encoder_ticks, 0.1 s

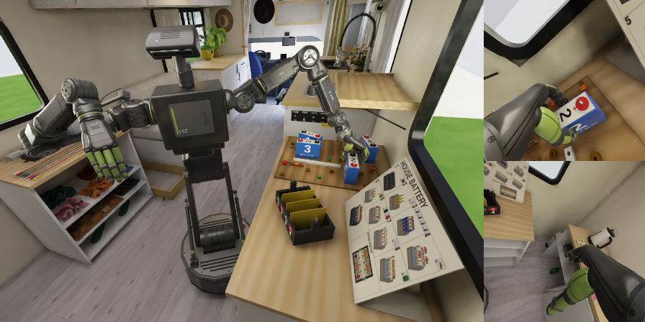R joints 86 63 -46 129 -92 95 -139, 380 -210 382, 0 -1 -100, 92 39 0, 96, tips 15 -12 123, 21 106 124, 4 106 125, -13 107 122, -28 104 102. L joints 9 119 -77 98 18 -12 131, 197 711 108, 0 0 -100, -50 -87 0, 56, tips 15 -11 124, 24 -82 126, 7 -82 125, -10 -41 66, -22 -39 59. Torso joints 456. Base. Camera 958 65 726, -82 12 -56, 19 98 -7
3028,2759,1520,3512,1007,3131,463,96,15,-12,123,21,106,124,4,106,125,-13,107,122,-28,104,102,2156,3400,1174,3160,2258,1916,3541,56,15,-11,124,24,-82,126,7,-82,125,-10,-41,66,-22,-39,59,456,0,0,2048

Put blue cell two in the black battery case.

3028,2759,1520,3512,1007,3131,463,96,15,-12,123,21,106,124,4,106,125,-13,107,122,-28,104,102,2156,3400,1174,3161,2258,1916,3541,45,15,-18,124,24,-77,126,7,-77,125,-10,-41,66,-21,-40,59,456,0,0,2048
